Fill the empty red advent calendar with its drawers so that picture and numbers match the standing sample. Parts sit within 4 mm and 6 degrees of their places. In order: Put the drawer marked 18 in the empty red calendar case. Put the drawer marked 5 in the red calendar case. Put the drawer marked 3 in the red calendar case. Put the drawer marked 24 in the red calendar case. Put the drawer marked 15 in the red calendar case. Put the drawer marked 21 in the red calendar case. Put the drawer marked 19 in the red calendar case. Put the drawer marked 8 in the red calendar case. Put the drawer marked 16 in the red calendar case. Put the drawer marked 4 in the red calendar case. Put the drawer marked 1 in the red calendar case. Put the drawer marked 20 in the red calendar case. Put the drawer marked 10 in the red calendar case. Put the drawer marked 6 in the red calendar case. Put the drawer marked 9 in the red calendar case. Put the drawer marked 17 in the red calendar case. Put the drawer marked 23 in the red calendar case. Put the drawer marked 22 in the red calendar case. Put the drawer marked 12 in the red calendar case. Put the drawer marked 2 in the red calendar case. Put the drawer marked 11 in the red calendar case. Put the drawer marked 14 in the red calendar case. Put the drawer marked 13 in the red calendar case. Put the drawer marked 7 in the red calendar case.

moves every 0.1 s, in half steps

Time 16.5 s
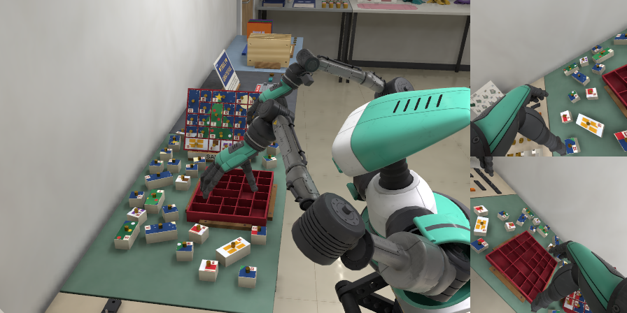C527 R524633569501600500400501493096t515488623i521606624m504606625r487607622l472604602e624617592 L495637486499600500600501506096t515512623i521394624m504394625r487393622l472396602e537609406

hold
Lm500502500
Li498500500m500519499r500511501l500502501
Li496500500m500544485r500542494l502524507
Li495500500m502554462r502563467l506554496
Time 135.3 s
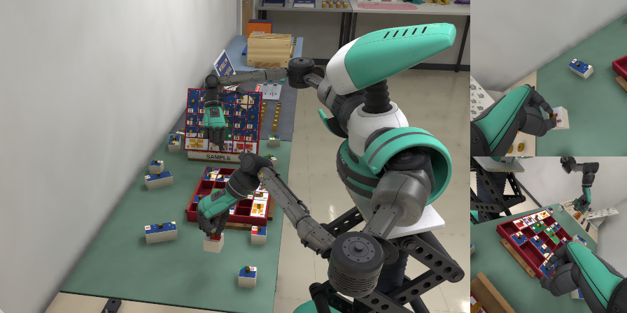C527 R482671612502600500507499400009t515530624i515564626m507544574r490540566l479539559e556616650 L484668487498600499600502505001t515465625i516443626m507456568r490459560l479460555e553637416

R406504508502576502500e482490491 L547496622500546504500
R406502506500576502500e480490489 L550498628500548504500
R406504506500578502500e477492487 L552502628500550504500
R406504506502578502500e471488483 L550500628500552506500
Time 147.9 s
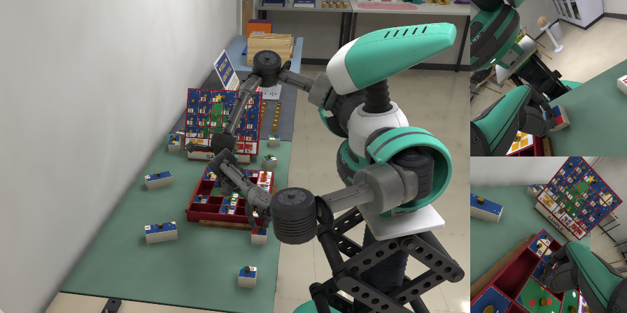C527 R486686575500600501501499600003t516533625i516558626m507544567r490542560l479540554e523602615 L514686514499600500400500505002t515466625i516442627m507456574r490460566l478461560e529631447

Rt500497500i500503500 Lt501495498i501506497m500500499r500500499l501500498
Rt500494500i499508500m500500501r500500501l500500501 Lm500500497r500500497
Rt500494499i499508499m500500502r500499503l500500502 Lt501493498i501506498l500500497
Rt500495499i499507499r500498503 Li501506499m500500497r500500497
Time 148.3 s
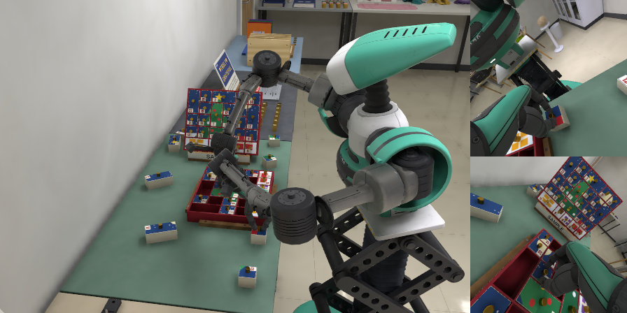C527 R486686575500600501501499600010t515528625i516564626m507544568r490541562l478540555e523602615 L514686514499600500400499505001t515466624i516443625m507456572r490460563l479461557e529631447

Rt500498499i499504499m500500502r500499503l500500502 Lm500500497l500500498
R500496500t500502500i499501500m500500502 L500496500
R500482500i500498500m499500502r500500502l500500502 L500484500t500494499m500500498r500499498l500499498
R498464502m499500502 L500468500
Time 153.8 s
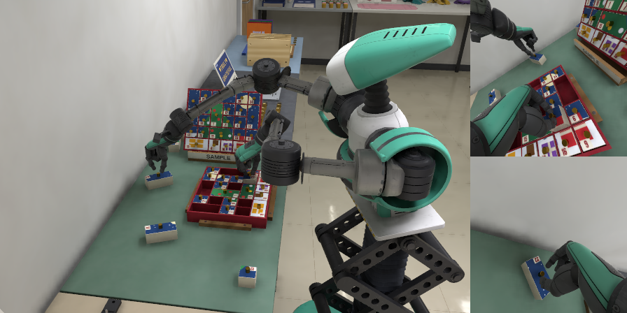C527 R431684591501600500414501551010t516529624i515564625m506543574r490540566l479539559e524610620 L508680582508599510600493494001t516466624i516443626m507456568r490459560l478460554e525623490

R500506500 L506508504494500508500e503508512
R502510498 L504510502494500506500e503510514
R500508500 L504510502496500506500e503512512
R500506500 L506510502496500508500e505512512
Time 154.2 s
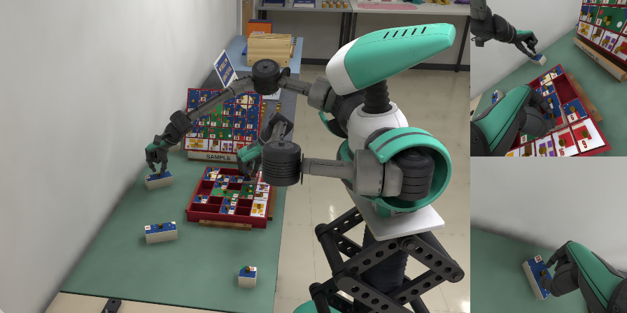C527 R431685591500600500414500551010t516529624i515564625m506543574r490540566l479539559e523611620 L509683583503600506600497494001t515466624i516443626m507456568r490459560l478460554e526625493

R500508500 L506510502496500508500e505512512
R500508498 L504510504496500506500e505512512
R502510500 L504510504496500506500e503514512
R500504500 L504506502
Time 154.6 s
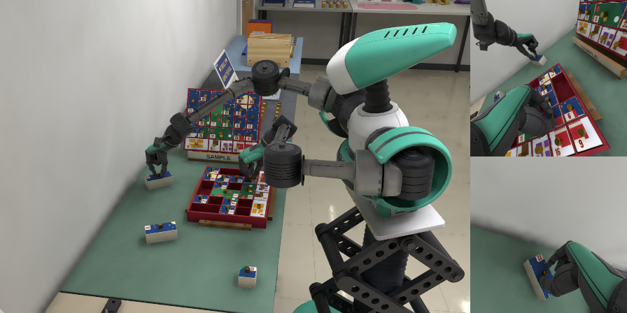C527 R431687591500600500414500551010t516529624i515564625m506543574r490540566l479539559e523611619 L510685584499600503600501494001t516466624i516443626m507456568r490459560l478460554e527628496

hold
R500500500t499501500 L500500500
Rt500504499i501496499m500500498r500500499l500500499
Rt500504499m500500497r500500497l500500497
Rm500500497
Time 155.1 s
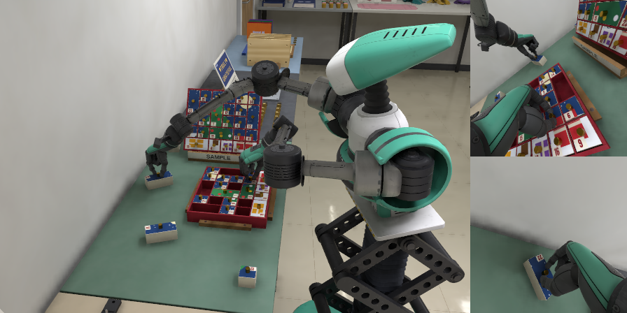C527 R431688591500600500414500551006t515532624i516561624m506543572r490540564l479539558e523612619 L510685584497600502600503495001t515466624i516443626m507456568r490459560l478460554e527628496

Rt500502500i500499500m500500497r500500497l500500497
Rm500500497r500501498l500501498
Rt500497501i499504501m500500504r500500504l500500503 Lt500494499
Rt499502501i499499501 Lt500497499i500503499
Lt501500500i500499500
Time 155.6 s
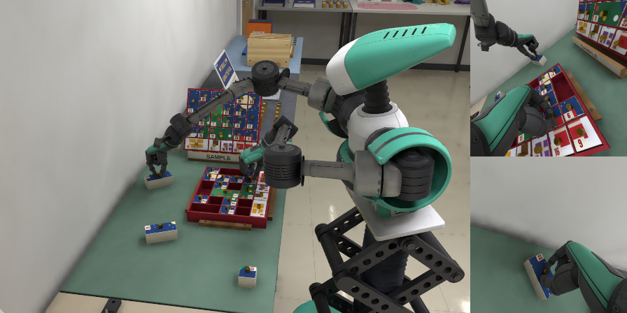C527 R431688591500600500414500551006t515532624i515562625m506543573r491540565l479539558e523612619 L510685584498600502600503495001t515466625i516443626m507456568r490459560l478460554e527628496

Rt500505500i500497500 Lt500501500
Rt500506500i500495500 Lt500502500i500498500
Rt500501500 Lt500503500i500498500
Rt500504499i500497499r500500499 Lt500504500i499497500
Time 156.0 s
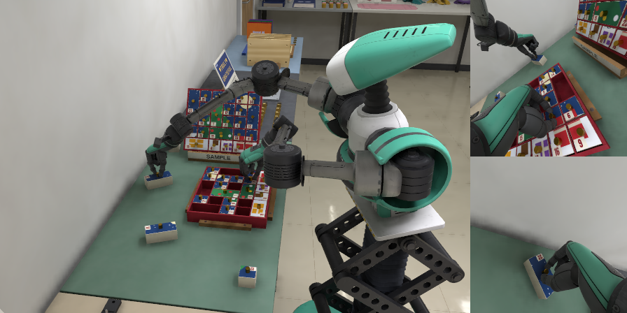C527 R431687591500600500414500551001t515535625i516559626m506543574r491540566l479539559e523612619 L510685584498600502600503495004t515468624i516441626m507456568r490459560l478460554e527628496

Rt501505498i501496498m500500497r500500497l500500498 Lt500506500i499494500m500500502r500500502l500500502
Rt501508498i501494498 Lt500506500r500501503l501502503
Rm500500497r500500497l501500497 Lt500505500m500499503r500502503
Rm500500497r500500497 Lm500500502r500501503l500501503
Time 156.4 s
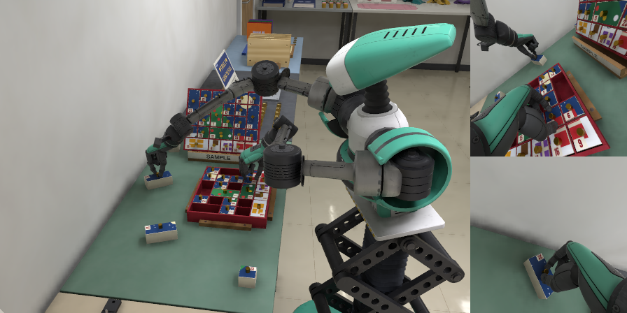C527 R431687591500600500414500551000t515536625i516559625m506544571r491540564l479539557e523612619 L510685584498600502600503495012t515473624i515436626m507456570r490460563l479461557e527628496

R500492500m500500497l500501498 Lt500498500i500500499m500500502l500500502
R500478500 Lt500496500m499500502
R500458500r499501499 L502488500r500499501l500500501e500504498
R502440500 L502472500i500501500m500501502e500512496
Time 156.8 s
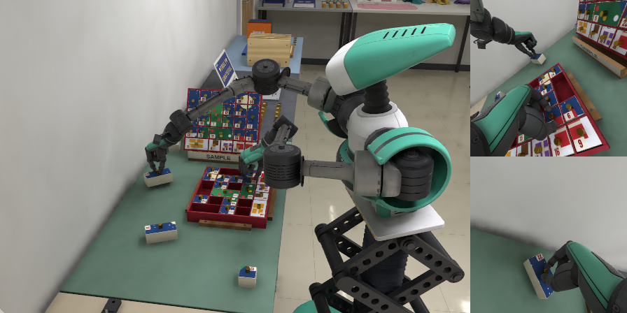C527 R431685591501600500414500551000t515536625i516559626m507544568r491540561l479540555e524610620 L510685584498600502600502495011t515472624i515436625m506456573r490460565l479461559e527628496

R504432496500494500500 L500458490500498500500t500496499i500504499m500501499r500499499l500499499e497504488
R508438490500486500500 L499448474500494500500m500500497r500500497l501499498
R519454479502470500500 L498454448500490500500t500501500i500498500m500500501r500500501l500500501e488474459
R530474465502452500500 L498470418498484500500t500502501l500500501e485478437
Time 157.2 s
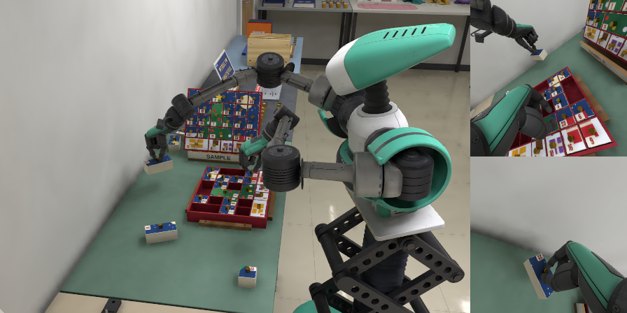C527 R432671590500600500410500544000t515536625i516559626m507544568r490541561l478540555e527605624 L510676580498600503600503497006t515468624i516439624m506456571r491460564l479460558e525627491

R538488456504440500500 L495486394498478498500m500500502e486490417
R542498452504432500500 L495496380500476498500m500500501e488500403
R542498450504428502500 L494500374500474500500i499500501e495488398
R544500450502426502500 L494500374498474498500e502462400
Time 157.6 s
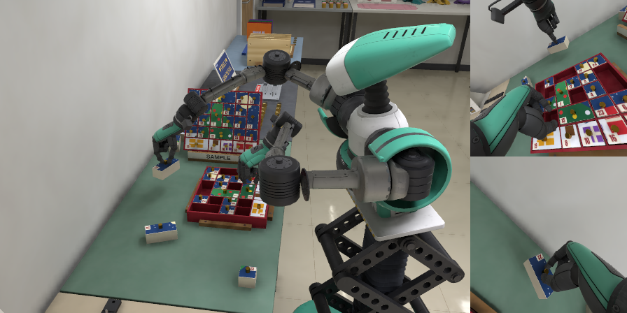C527 R441670579499600504400499492000t515536625i516559626m507544568r490541561l478540555e533606632 L509673553497600503599502516010t515471625i515435625m506457574r491460566l479461559e523625471

R546496450502426502500 L496498374498474498500e512450400
R546500450502426502500 L496500372498474498500e522454401
R546500450502426502500 L496502372498474498500e531470399
R544500450502428502500 L494500372498474498500e539488398
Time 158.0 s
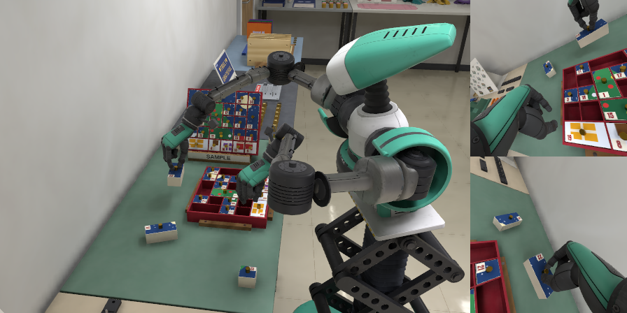C527 R451669569495600504420498441000t515536625i516559626m507544568r490541561l478540555e536608636 L507673526497600502594502534010t515471625i515436626m506457574r491460566l479461559e528616449

R544500450500428504500 L494500372498474498500e549498398
R546500450500426504500 L496502372498474498500e558500403
R546500452500426504500 L496502372498474498500e568500407
R546502450500426502500 L496502374498474498500e576504411
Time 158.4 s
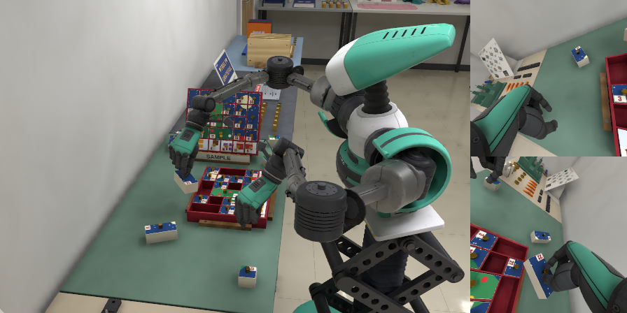C527 R461669558490599501462497407000t515536625i516559626m507544568r490541561l478540555e535612636 L506673498498600501586501551010t515471625i515436626m506457574r491460566l479461559e540616426

R546500450498426502500 L495506380498476498500e580506421
R544500450498426502500 L495510388498478498500e579508433
R542502454498430502500 L496510412498482500500e564508451
R540506456498434502500 L499510442498488500500e541506472
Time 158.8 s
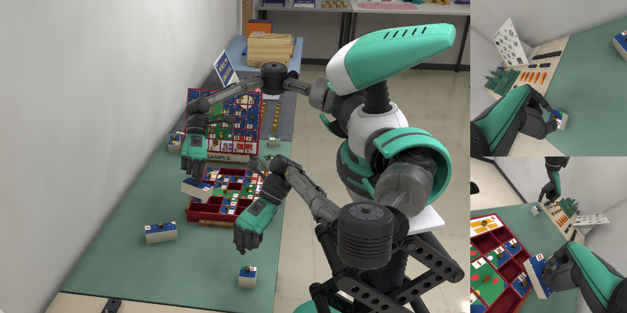C527 R471669547489599494516496401000t515536625i516559626m507544568r490541561l478540555e530616630 L505675475499600501576500564010t515471625i515436626m506457574r491460566l479461559e557617412

R532512465498448502500 L499506470498494500500
R519520479498466502500
R510522490498482500500 L500500498500498500500
R504520496
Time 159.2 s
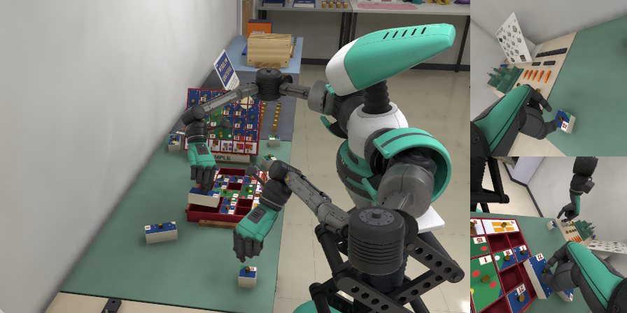C527 R475672542490599490542495410000t515536625i516559626m507544568r490541561l478540555e526619625 L505676471499600500575501566010t515471625i515436626m506457574r491460566l479461559e560618410

R502512500
hold
R500500500
hold
hold
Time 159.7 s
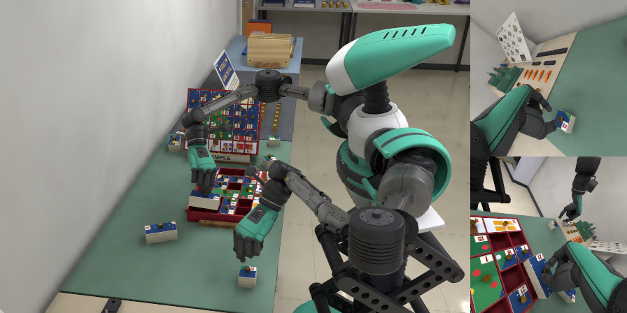C527 R476675541491599489543494410000t515536625i516559626m507544568r490541561l478540555e526620625 L505676470499600500574501567010t515471625i515436626m506457574r491460566l479461559e560618410

hold
R500502500500500502500 L500500500
R500506500502502502500 L500504500
R500510502502502502500 L502508502
R500508502500502502500 L502508502
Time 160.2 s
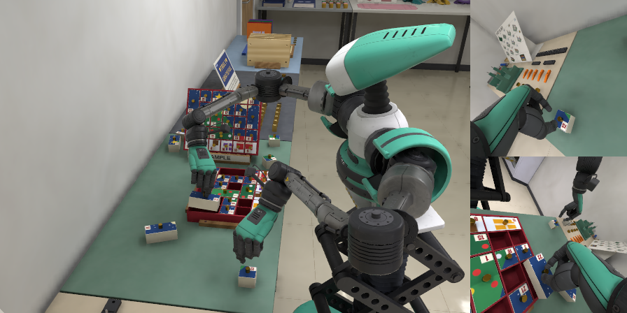C527 R475676541489599490543495410000t515536625i516559626m507544568r490541561l478540555e526620625 L505677471499600500574501567010t515471625i515436626m506457574r491460566l479461559e560618410

R504506504500502502500 L500508500
R508504506 L500508500
R506506504 L502508500
R502508500 L502508500
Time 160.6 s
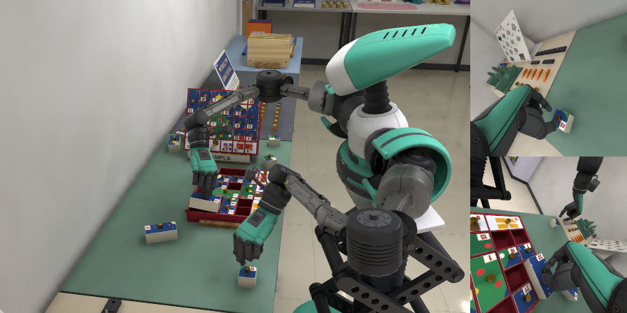C527 R476678542488599490542496409000t515536625i516559626m507544568r490541561l478540555e527621626 L505678471499600500574501567010t515471625i515436626m506457574r491460566l479461559e559619410

R500510500 L500508500
R500510500502500500500 L498508500
R498510498504500498500 L500508500
R498510496504500494500 L502508502
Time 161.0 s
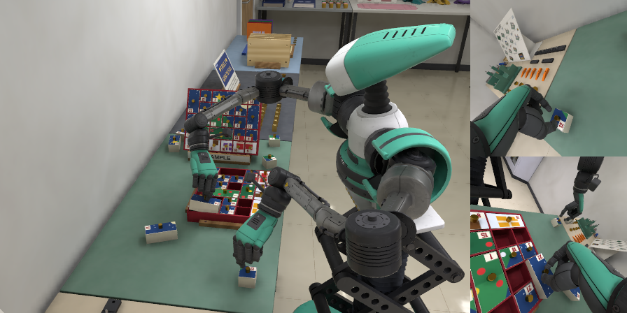C527 R476679542488599491542496409000t515536625i516559626m507544568r490541561l478540555e526621626 L505680471499600500574501567010t515471625i515436626m506457574r491460566l479461559e559620410

R498510498504500494500e491496486 L502510500
R496510498504500496500 L500510500
R496510496506500496500 L500508500
R498512498506500494500 L502508500
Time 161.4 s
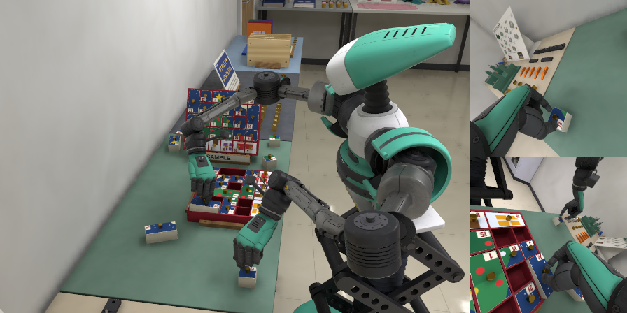C527 R475682542492600494542498409000t515536625i516559626m507544568r490541561l478540555e524621622 L505682471499600500574501567010t515471625i515436626m506457574r491460566l479461559e559620410

R498510498504500494500 L500508500
R498510498504500496500 L500508500
R498510498504500496500 L500508500
R498510498504500496500 L500508500
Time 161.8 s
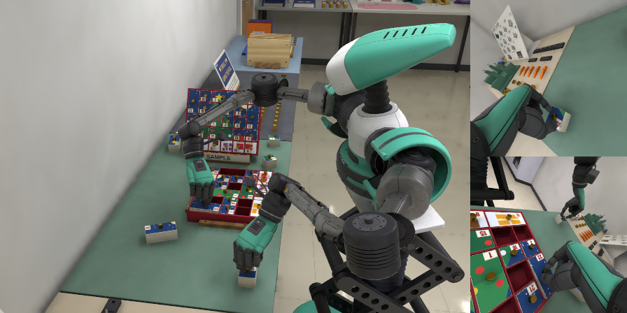C527 R475684541496600498542500409000t515536625i516559626m507544568r490541561l478540555e522622619 L505684471499600500574501567010t515471625i515436626m506457574r491460566l479461559e559621411

R498510498504500496500 L500508500
R498508498504500496500 L500506500
hold
hold
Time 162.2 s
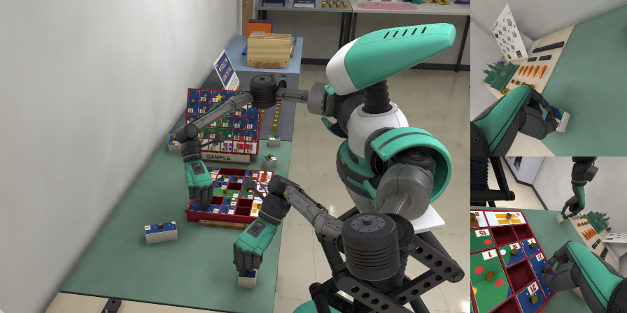C527 R475686541499600501542501409000t515536625i516559626m507544568r490541561l478540555e521622617 L505686471499600500574501567010t515471625i515436626m506457574r491460566l479461559e559622411

Rt501505499i501495499 Lt500497500i501504500
Rt500502500i500498500 Lt500494500i501506500
Rt500499500i500501500 Lt500494500i501507500
Lt500494500i501507500
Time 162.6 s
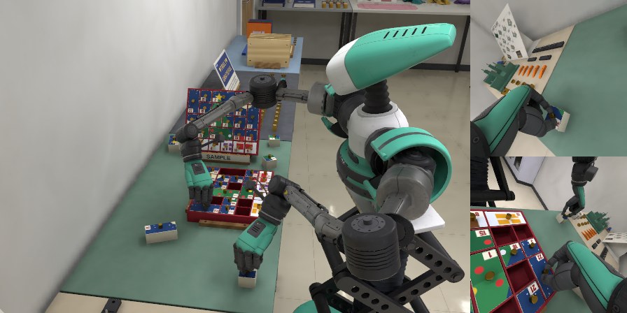C527 R475686541499600501542501409002t515535625i516559626m507544568r490541561l478540555e521622617 L505686471499600500574501567002t515466625i516441626m506457574r491460566l479461559e559622411

Rt500498500i500502500 Lt500498499i500503499
Rt500498500i499503500 Lt501494498i501506498m500500498r500500499l500500499
Rt500494500i499506500m500500501r500500501 Lm500500497r500500497l500500498
Rt500495499i499507499m500500502r500500502l500500502 Lt500493498i501506498m500500497l501500497
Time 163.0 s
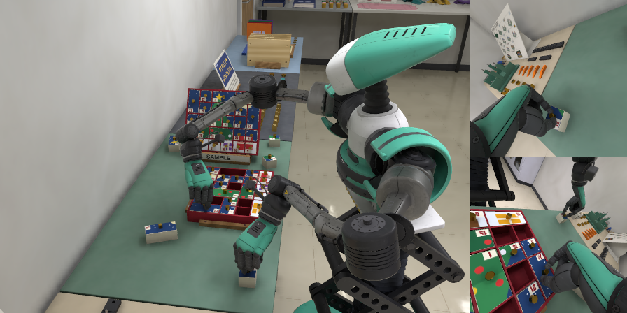C527 R475686541499600501542501409004t515533625i515561626m507544568r490541561l478540555e521622617 L505686471499600500574501567001t515465625i516442626m506456573r491460565l478461559e559622411

Rm500499503r500499503 Lm500500497r500500497
Rm500499503r500499503
R500498498i500499501m500500502r500500502l500500502 L502498500m500500497r499499498l500499498
R500484498m500500502r500500502 L502486500
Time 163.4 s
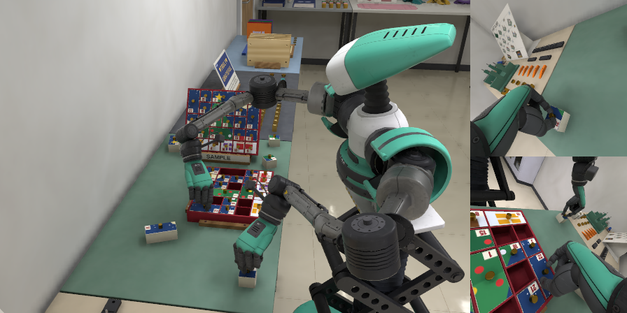C527 R475686541499600501542501409011t515529624i515567625m507543572r490540564l478540557e521622617 L505686471499600500574501567001t515465624i516442626m506456569r490459562l479460556e559622411

R500468502500502500500i500498500 L500472500
R495454512500508500500t500501500i500498500m499501502r500500501l501499501 L500454500
R489448528500518502500e515472527 L500440502500502500500
R476458553500536504500i500499500e530472547 L497436514500508502500e500472502
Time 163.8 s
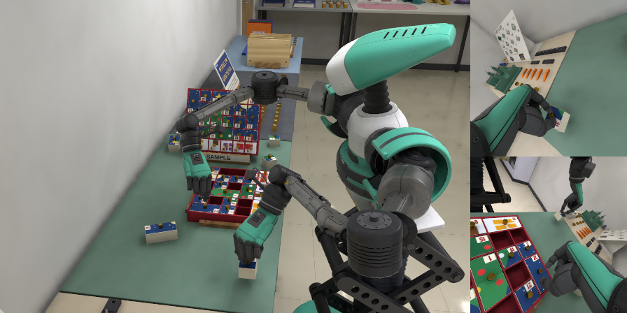C527 R473678543498600501536502407010t515529624i515565626m506543574r490540566l479540559e523618620 L505677471499600500575501567001t515465624i516442626m506456568r490459561l479459555e560619410

R464476578498554506500e543484562 L493444530498516502500e486472509
R456490596498566506500l500500501e553490568 L483462559498532502500e469478523
R453498606500570506500e555492565 L476480587498548504500e457488532
R451500608502574508500e554494554 L471492605498558506500e448492538
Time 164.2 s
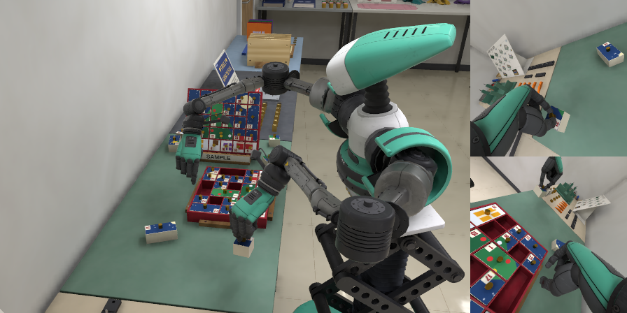C527 R464675563495600502490502401010t515530624i515564626m506544574r490540566l479539560e533616634 L502668483497600499588503548001t515465624i516442626m506456568r490459561l479459555e554614414

R449500606502574508500e550492546 L469498615498564508500e448494544
R451500604504574508500 L469500619500568508500e452498544
R451498606506574506500 L469502619502568508500e456504544
R449498606506574506500 L469502617504568508500e462504540
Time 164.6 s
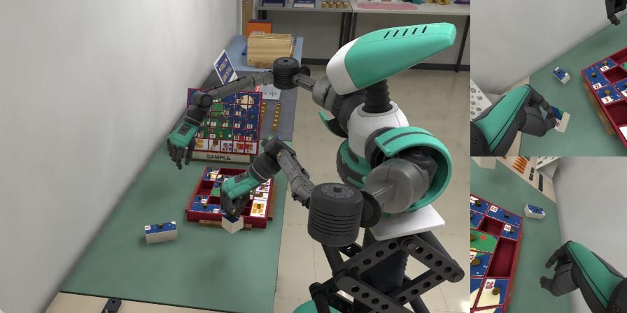C527 R453675586492599508438502421010t515530624i515564626m506544574r490540566l479539560e543614642 L495668508491600500600509501001t515465624i516442626m506456568r490459561l479459555e543613424

R447500606506574506500 L467500617504568508500e464502542
R447498606508574506500 L465498617506566508500e464506546
R449500606510574504500 L467502617506566508500e464510550
R451498606510576502500 L469504611506564506500e466512555
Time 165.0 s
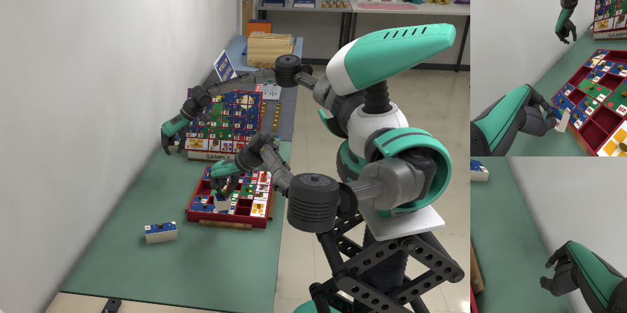C527 R442675609496599516406501466010t515530624i515564626m506544574r490540566l479539560e544612643 L487668534488599507587514453001t515465624i516442626m506456568r490459561l479459555e534614435

R457498608510576502500 L470506599508558506500e472512551
R465498613510574500500 L477514573508542504500
R473498615510574498500 L486524545506526502500t502494498r500500499
R485500615510576498500 L493526522502514502500
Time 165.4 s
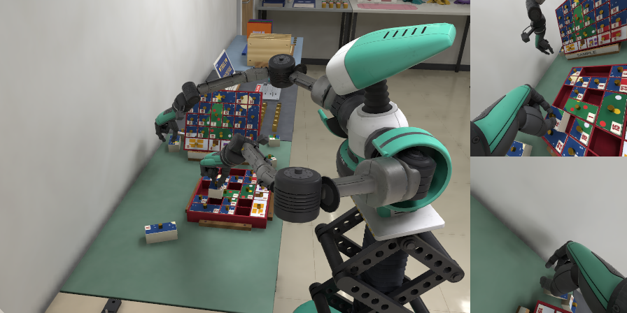C527 R434674634506597521402502521010t515530624i515564626m506544574r490540566l479539560e537611637 L483671550489598514567518428001t515465624i516442626m506456568r490459561l479459555e529617445

R493502616510576498500 L498520506
R499506610508570496500e450510448 L500510500
R504510600506564494500 L500504498502500500500
R505508572506548496500 L500500498
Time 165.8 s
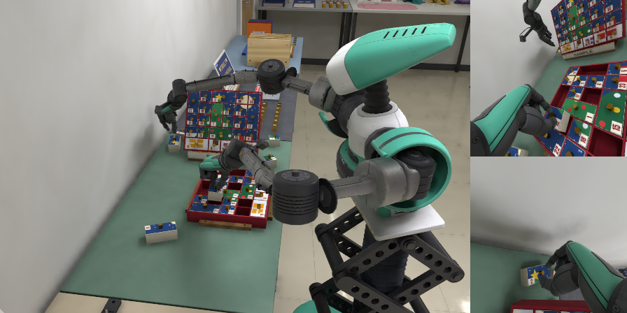C527 R434676658519596519426501567010t515530624i515564626m506544574r490540566l479539560e528614627 L482674551489598514566518427001t516465624i516442626m506456568r490459560l479459554e529618446

R504510542504530498500 Lt500494499
R503506520504514498500
R502502506502506498500
hold
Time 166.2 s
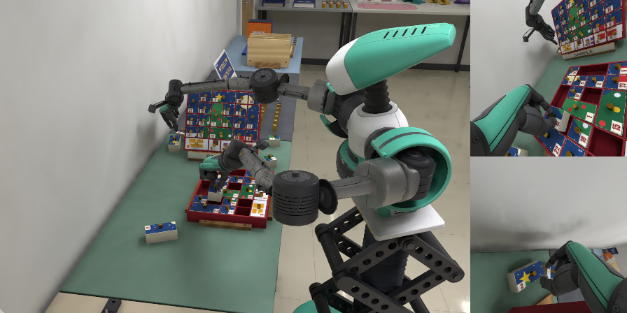C527 R435677664523596518437501577010t515530624i515564626m506544574r490540566l479539560e523619620 L482674551489598515566518427001t516465625i516442626m506456568r490459560l479459554e529619445

hold
hold
R500502498 L500502500
R502504500 L500506498502504502500
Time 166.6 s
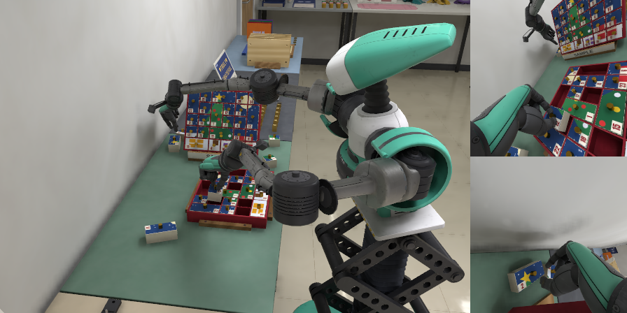C527 R435677664523596518437501578010t515530624i515564626m506544574r490540566l479539560e523619620 L482674551489598515565519427001t516465625i516442626m506456568r490459560l479459554e529619445

R502508500 L500510498502506502500
R500508500 L502510496502504502500
R500508500 L504506494
R502508500 L506504492
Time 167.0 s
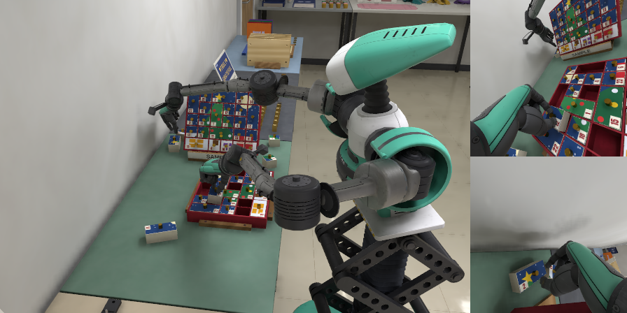C527 R435679664523596518437501578010t515530624i515564626m506544574r490540566l479539560e522620620 L482676550488598516563520425001t516465625i516442626m506456568r490459560l479459554e529620444

R502508500 L504506496
R500510500 L502508498
R500510500 L500510500
R500508500 L498512502498500498500
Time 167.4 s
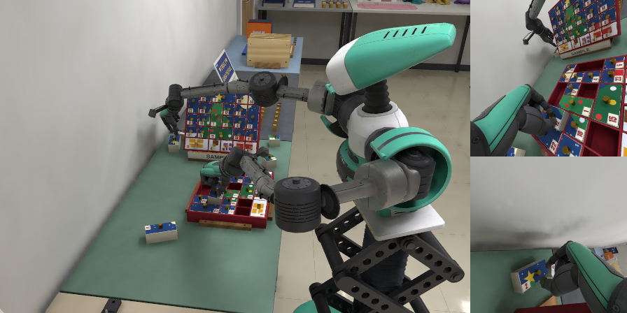C527 R435681664523595518437501578010t515530624i515564626m506544574r490540566l479539560e522621619 L483677550488598516563521425001t516465625i516442626m506456568r490459560l479459554e530621443

R500508500 L498512504496500496500
R500508500 L498510504494500496500
R500508500 L498510504492500496500
R500508500 L498510504492500494500
